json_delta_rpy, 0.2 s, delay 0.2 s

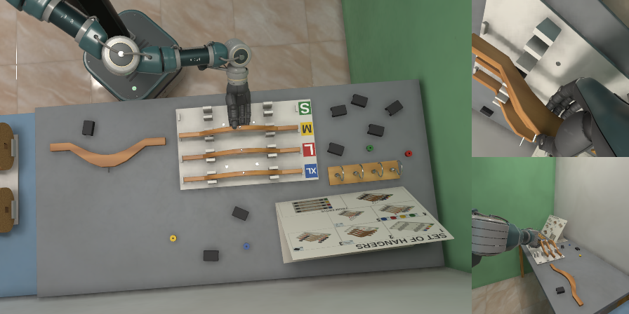R 697 -33 888, 70 -72 -3, -4 1 -100, 35, tips 14 22 124, 20 72 125, 5 72 125, -12 73 121, -28 69 109. Base. Camera 879 -219 2119, -9 10 -99, 75 66 -1

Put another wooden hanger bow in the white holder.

{"arm": {"position": {"x": 1.5, "y": 1.4, "z": -5.7}, "rotation": {"roll": 0.3, "pitch": 0.1, "yaw": -0.1}, "grip": 0.21}}
